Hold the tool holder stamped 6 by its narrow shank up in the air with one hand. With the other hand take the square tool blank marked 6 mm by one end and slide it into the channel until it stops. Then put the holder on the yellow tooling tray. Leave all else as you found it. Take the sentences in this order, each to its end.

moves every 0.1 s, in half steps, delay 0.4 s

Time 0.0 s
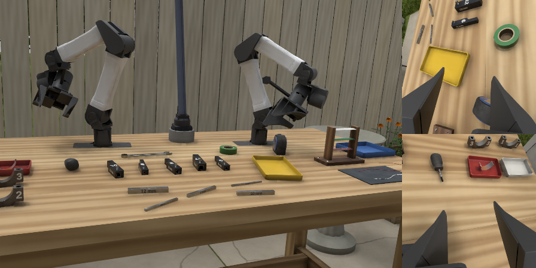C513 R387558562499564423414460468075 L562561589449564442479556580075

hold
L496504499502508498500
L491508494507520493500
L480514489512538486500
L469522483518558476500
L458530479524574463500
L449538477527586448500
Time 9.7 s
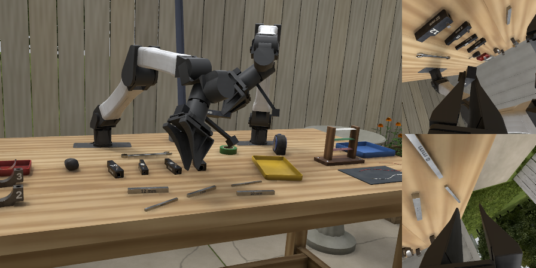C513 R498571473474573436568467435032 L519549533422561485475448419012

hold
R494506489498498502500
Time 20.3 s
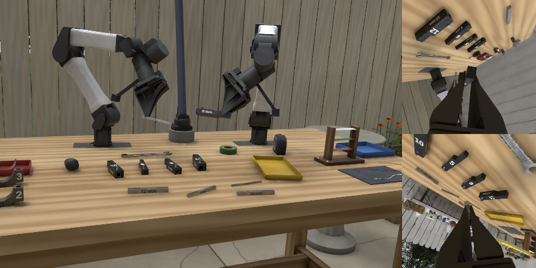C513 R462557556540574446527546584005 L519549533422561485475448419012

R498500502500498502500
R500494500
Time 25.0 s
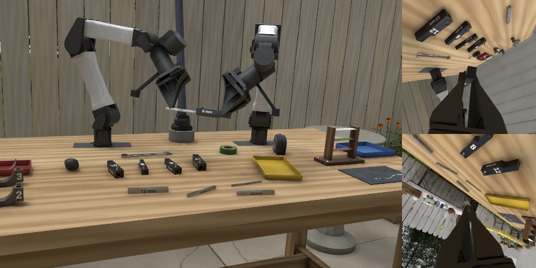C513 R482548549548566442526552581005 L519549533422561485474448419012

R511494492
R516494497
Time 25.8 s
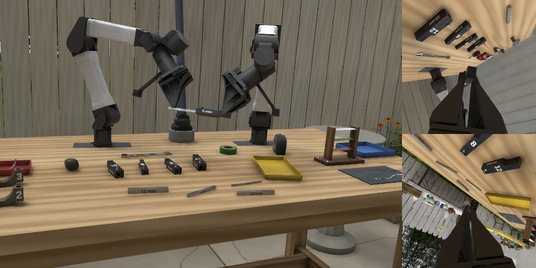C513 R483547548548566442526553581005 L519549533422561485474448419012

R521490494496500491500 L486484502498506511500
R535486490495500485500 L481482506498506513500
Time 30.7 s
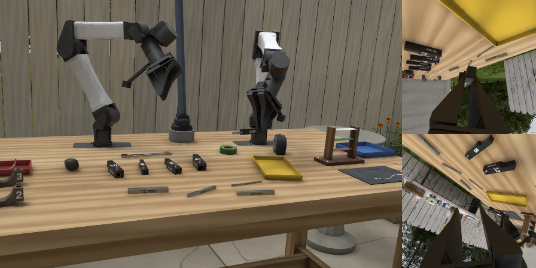C513 R473541554548565441527553581032 L552563550462569439575484435012

L542542484494420513500
L535548479496426513500
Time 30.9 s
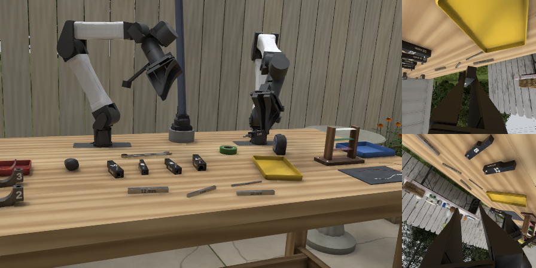C513 R473541554548565441527553581032 L556566553474569433588488454012

L526552475498440511500
L518552474496456509500
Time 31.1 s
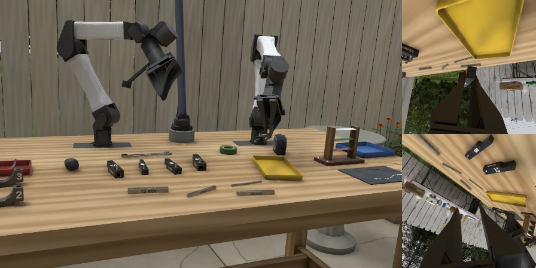C513 R473541554548565441527553581032 L559569554482569430594490466012

L511540472493472505500
L504528469
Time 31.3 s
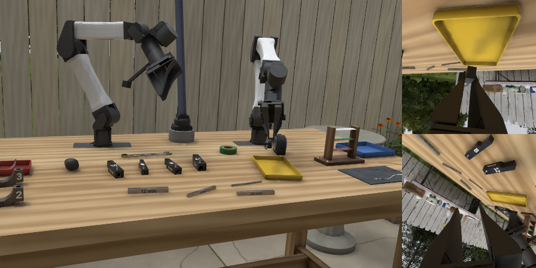C513 R473541554548565441527553581032 L562575556495571430599495487012

L502516467486490502500
L501508469486494501500
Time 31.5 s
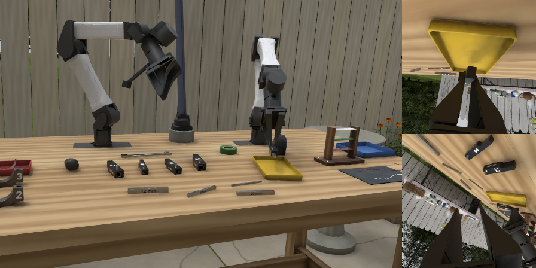C513 R473541554548565441527553581032 L564581556503573432600497501012

L502502475488496500500
L502498479490496500500
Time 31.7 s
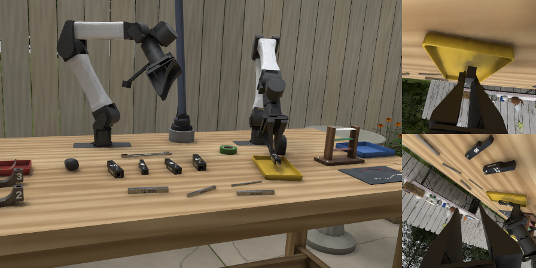C513 R473541554548565441527553581032 L564586557506575434600499507012

hold
hold
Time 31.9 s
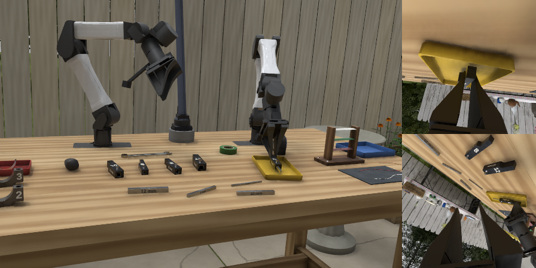C513 R473541554548565441527553581032 L564588556506575434600499509012

L501492486
hold
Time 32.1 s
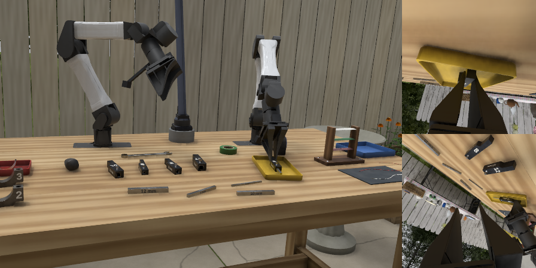C513 R473541554548565441527553581032 L564589556506575434600499509012

L501492486494498499517
hold
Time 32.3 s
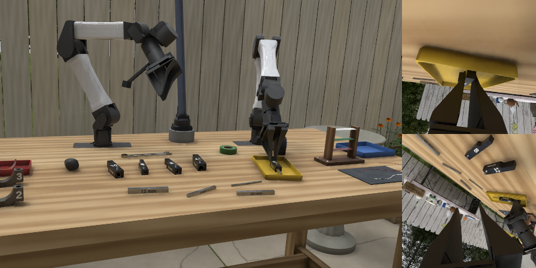C513 R473541554548565441527553581032 L564589556507574434600500509012

L502494487494498501500
hold
L501494494
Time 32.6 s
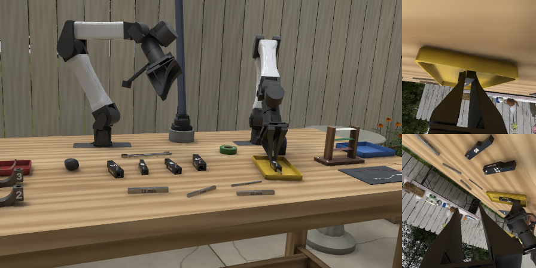C513 R473541554548565441527553581032 L564589556507574433600500510013

L499486504502498500500
L501474514506498501500
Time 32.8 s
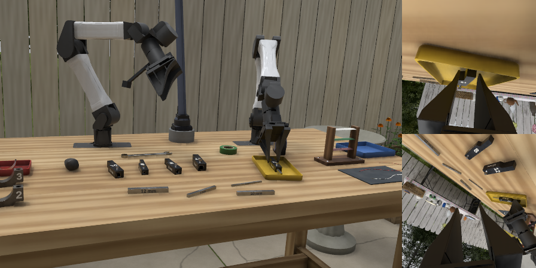C513 R473541554548565441527553581032 L564589555507574433600500510029

L500450524
L501434538
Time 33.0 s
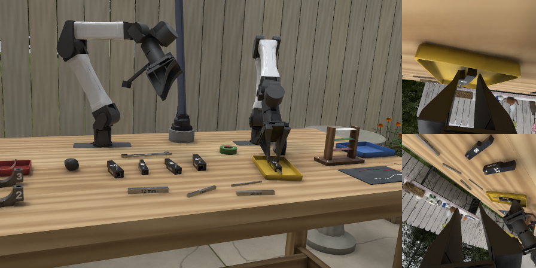C513 R473541554548565441527553581032 L564589554507573432600500510029

L499426563510498500500
L500430589
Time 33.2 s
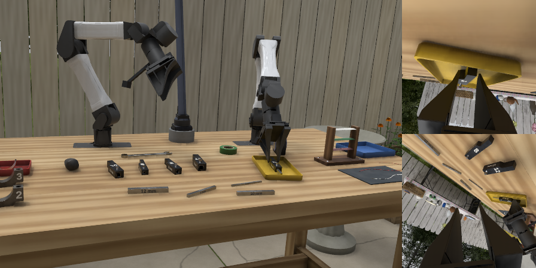C513 R473541554548565441527553581032 L564588554507573432600500510029

L500442610516498499500
L501454620
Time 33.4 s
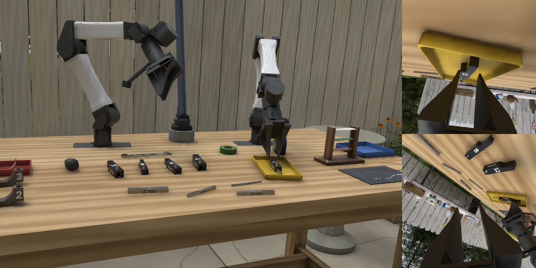C513 R473541554548565441527553581032 L564583554507572431600500510029

L502468613
L504480599
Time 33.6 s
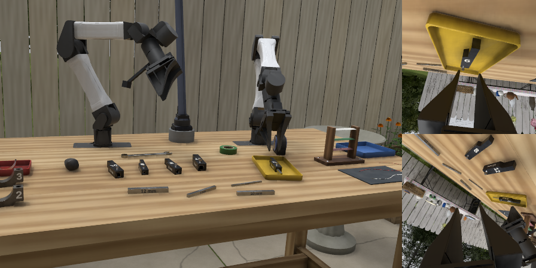C513 R473541554548565441527553581032 L564577555507570429600501510029

L502492579
L500498559
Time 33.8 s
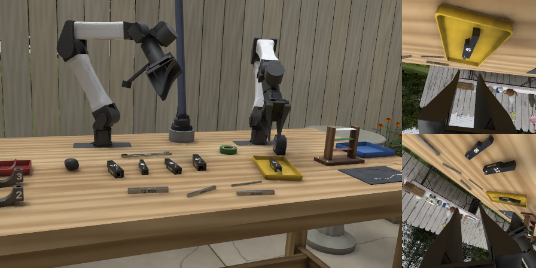C513 R473541554548565441527553581032 L564569562506569428600501510029

L501502540
hold
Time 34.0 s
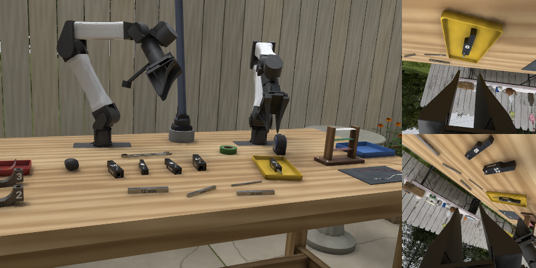C513 R473541554548565441527553581032 L564566567507570429600501510029

hold
hold
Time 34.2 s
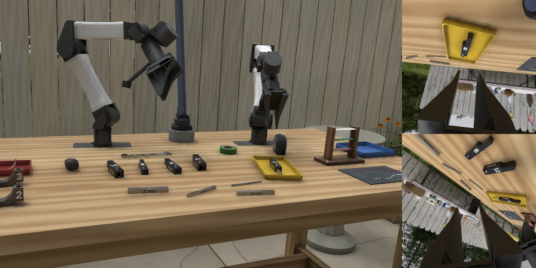C513 R473541554548565441527553581032 L564564574507572431600500510029

L501500506
hold
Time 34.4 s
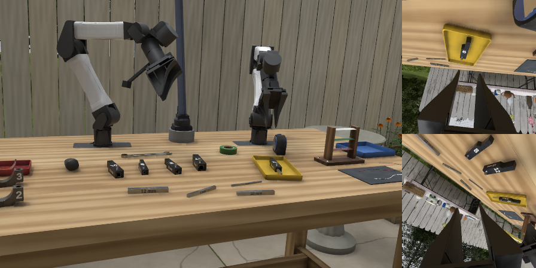C513 R473541554548565441527553581032 L564564576507573432600500510029

hold
hold
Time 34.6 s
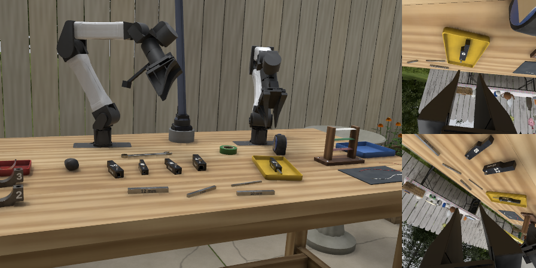C513 R473541554548565441527553581032 L564565577507574433600500510029

R494502501
hold
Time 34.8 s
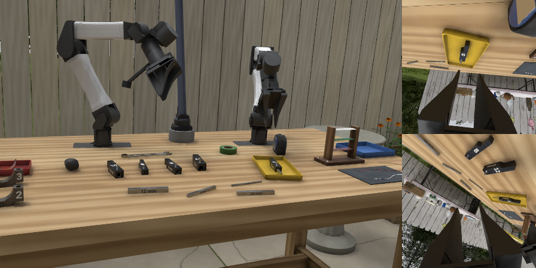C513 R473541554548565441527553581032 L564565577507575434600500510029

hold
hold
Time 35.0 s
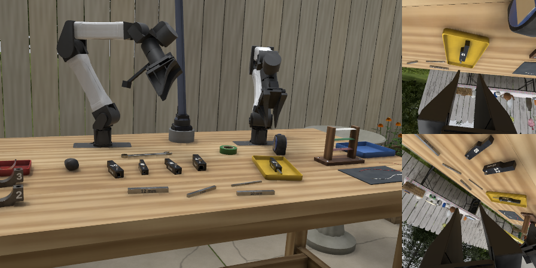C513 R473541554548565441527553581032 L564565577507575434600500510029

hold
hold
